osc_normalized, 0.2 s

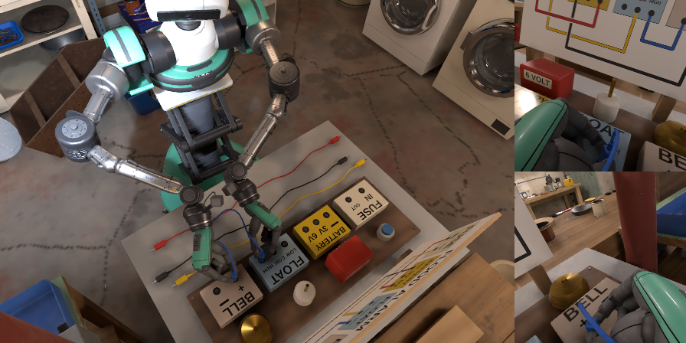R 752 -218 76, 64 43 -64, 58 -81 4, 2, tips 15 35 124, 16 59 126, 7 45 63, -10 43 56, -22 42 51. L 744 -125 73, 59 -49 -64, -69 -71 -10, 2, tips 17 -35 123, 16 -59 125, 7 -45 63, -10 -43 55, -22 -42 51. Base. Camera 1037 -317 982, -48 28 -83, 50 87 1

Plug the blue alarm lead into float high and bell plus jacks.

[0.000, 0.000, 0.000, 0.000, 0.000, 0.000, 0.90, 0.003, -0.017, 0.001, 0.002, 0.018, 0.001, 0.000, 0.000, 0.000, 0.000, 0.000, 0.000, 0.000, 0.000, 0.000, 0.000, 0.000, 0.000, 0.000, 0.000, 0.000, 0.92, 0.000, 0.013, 0.002, -0.002, -0.014, 0.001, 0.000, 0.000, 0.000, 0.000, 0.000, 0.000, 0.000, 0.000, 0.000, 0.000, 0.000, 0.000]
